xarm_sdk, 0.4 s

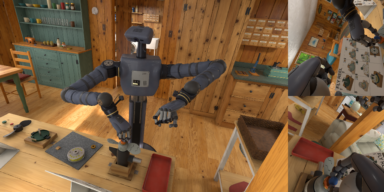R 542 -83 238, 0 0 -100, 56 83 0, 16, tips 15 28 124, 24 59 126, 6 59 125, -10 40 67, -21 39 59. L 627 101 377, 51 -11 -85, -23 94 -26, 25, tips 16 -19 106, 16 -74 107, 7 -43 74, -10 -40 66, -22 -39 60. Base. Camera 1160 -40 806, -89 6 -46, 4 100 7
right.set_servo_cartesian([541.9, -83.2, 238.2, -180.0, -0.1, 145.7])
right.set_gripper_position(142)
right.move_thumb(15.1, 27.6, 124.1)
right.move_index(23.9, 58.6, 125.8)
right.move_middle(6.0, 58.8, 125.3)
right.move_ring(-9.7, 40.1, 66.6)
right.move_little(-21.3, 39.5, 59.1)
left.set_servo_cartesian([626.5, 100.7, 377.1, -162.9, 27.0, -158.4])
left.set_gripper_position(217)
left.move_thumb(16.4, -19.2, 106.1)
left.move_index(16.4, -74.3, 107.5)
left.move_middle(6.7, -43.3, 74.2)
left.move_ring(-9.7, -40.3, 66.3)
left.move_little(-21.5, -39.5, 59.9)
base.move(0.0, 0.0, 0.0)

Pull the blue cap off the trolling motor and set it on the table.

right.set_servo_cartesian([541.4, -84.2, 238.0, -179.9, -0.1, 145.7])
right.set_gripper_position(0)
right.move_thumb(18.1, 57.4, 113.1)
right.move_index(20.8, 43.0, 119.6)
right.move_middle(5.1, 44.7, 117.9)
right.move_ring(-9.8, 40.2, 63.6)
right.move_little(-21.4, 39.5, 57.1)
left.set_servo_cartesian([626.4, 100.5, 377.2, -162.9, 27.0, -158.4])
left.set_gripper_position(219)
left.move_thumb(16.9, -19.4, 105.9)
left.move_index(16.2, -74.4, 107.5)
left.move_middle(6.7, -43.3, 74.3)
left.move_ring(-9.7, -39.8, 65.5)
left.move_little(-21.4, -39.5, 60.0)
